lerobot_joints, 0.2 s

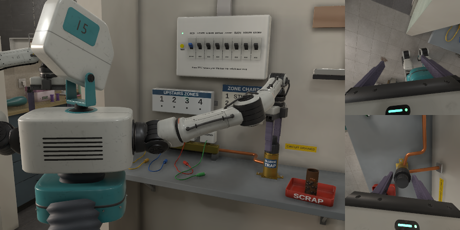R joints 40 114 -35 69 105 -103 -81, 221 -708 128, 0 0 -100, 73 -69 0, 67. L joints 147 42 -103 112 -41 99 -111, 300 165 225, 0 0 -100, 0 -100 0, 128. Torso joints 213. Base. Camera -955 -214 501, 98 -8 -20, -8 -100 1
{"right_j1.pos": 39.7, "right_j2.pos": 113.7, "right_j3.pos": -35.4, "right_j4.pos": 68.8, "right_j5.pos": 105.0, "right_j6.pos": -102.6, "right_j7.pos": -80.8, "right_grip.pos": 52, "left_j1.pos": 147.4, "left_j2.pos": 42.3, "left_j3.pos": -102.8, "left_j4.pos": 112.3, "left_j5.pos": -41.3, "left_j6.pos": 99.4, "left_j7.pos": -110.6, "left_grip.pos": 100, "t1.pos": 213.2, "forward.pos": 0.0, "left.pos": 0.0, "turn_left.pos": 0.0}

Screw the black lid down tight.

{"right_j1.pos": 40.5, "right_j2.pos": 113.1, "right_j3.pos": -34.9, "right_j4.pos": 68.8, "right_j5.pos": 103.6, "right_j6.pos": -103.5, "right_j7.pos": -107.4, "right_grip.pos": 52, "left_j1.pos": 147.4, "left_j2.pos": 42.2, "left_j3.pos": -102.7, "left_j4.pos": 112.2, "left_j5.pos": -41.2, "left_j6.pos": 99.5, "left_j7.pos": -110.6, "left_grip.pos": 100, "t1.pos": 212.4, "forward.pos": -0.2, "left.pos": 0.0, "turn_left.pos": 0.0}
